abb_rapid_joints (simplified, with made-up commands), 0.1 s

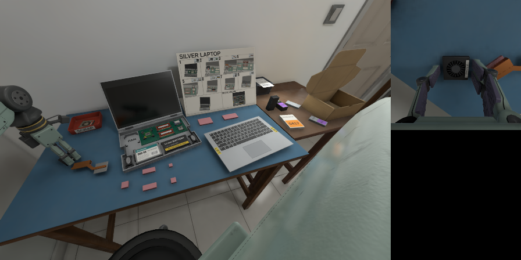R joints -58 103 87 83 77 95 37, 778 150 22, 0 0 -100, -89 -45 0, 65. Torso joints 528. Base. Head -38 44. Camera 221 -50 462, 57 -44 -69, -61 -79 0
MoveAbsJ [-58.0,103.0,86.5,83.4,77.4,94.8,36.6], v10, fine, tool0;
g_MoveTo 64.7;
Set_torso [528.5];
Set_base [0.0,0.0,0.0];
Set_head [-37.7,43.8];

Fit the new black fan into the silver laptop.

g_MoveTo 48.7;
Set_base [0.0,0.1,0.0];
